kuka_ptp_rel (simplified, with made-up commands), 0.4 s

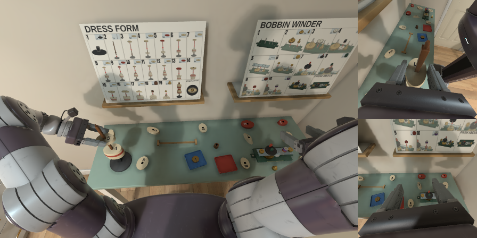R joints 81 -17 23 129 -106 -61 -140, 287 -410 360, 85 -3 -52, 8 -98 18, 75. L joints 43 20 34 83 -141 -84 -148, 375 293 244, 6 -79 -61, -100 -7 -1, 53. Torso joints 716. Base. Camera 17 -3 787, 63 -3 -77, -4 -100 0

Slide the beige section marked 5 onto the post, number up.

L: PTP_REL {A1 0.03, A2 7.52, A3 3.76, A4 -2.74, A5 0.78, A6 6.53, A7 -5.51}
L: GRIP(48.3)
